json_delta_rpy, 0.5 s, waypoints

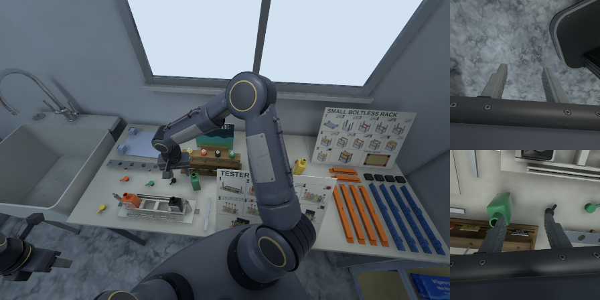R 454 -12 162, 1 0 -100, 33 95 0, 54. L 298 402 183, 0 0 -100, -50 -86 0, 50. Base. Head -25 52. Camera 41 -30 799, 56 -26 -79, -42 -91 0

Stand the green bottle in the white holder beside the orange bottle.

{"right": {"position": {"x": -4.7, "y": -55.5, "z": -8.2}, "rotation": {"roll": -0.2, "pitch": 0.4, "yaw": 3.1}}, "left": {"position": {"x": 0.0, "y": -0.5, "z": 0.2}, "rotation": {"roll": 0.1, "pitch": 0.0, "yaw": 0.0}}, "base": {"forward": 0.0, "left": -0.1, "turn_left": 0.0}, "head": {"pan": 0.1, "tilt": 0.0}}
